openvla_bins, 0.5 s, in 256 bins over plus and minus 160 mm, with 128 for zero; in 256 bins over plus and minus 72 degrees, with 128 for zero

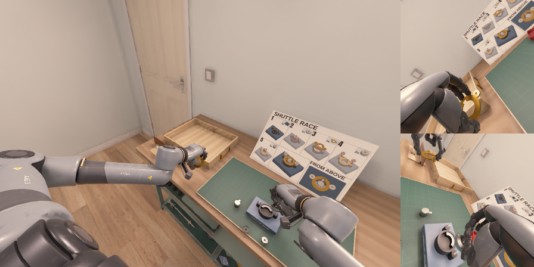R 281 259 551, 4 73 69, -3 -69 73, 0, tips 17 37 107, 24 53 109, 6 45 64, -14 43 56. L -10 131 705, 12 58 81, -65 66 -38, 51, tips 17 -12 124, 27 -80 125, 6 -80 125, -14 -43 57. Camera 1439, 0 -82 -57

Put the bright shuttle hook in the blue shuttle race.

116 135 141 119 153 153 0 128 128 128 128 128 128 128 128 128 128 128 128 128 128 128 128 128 128 97 128 128 128 128 128 128 128 128 128 128 128 128
